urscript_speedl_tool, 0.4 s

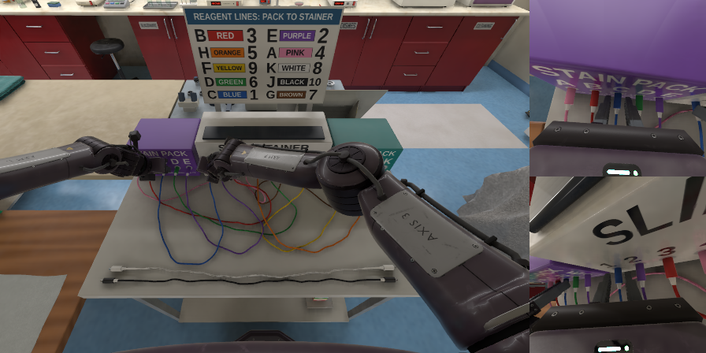R -187 601 525, -37 73 57, 89 45 0, 24. L -358 601 527, 7 82 57, 100 -9 1, 24. Base. Head 0 50. Camera 663, 0 77 64, 100 0 0

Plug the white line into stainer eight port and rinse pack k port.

speedl(in_tool([-0.038, 0.081, -0.136, -0.32, 0.10, 0.27]), a=5) # right
rq_move(199) # right
speedl(in_tool([-0.047, 0.002, -0.091, 0.22, 0.01, -0.26]), a=5) # left
rq_move(199) # left
set_base([0.000, 0.000, 0.000])
set_head([0.00, 0.00])
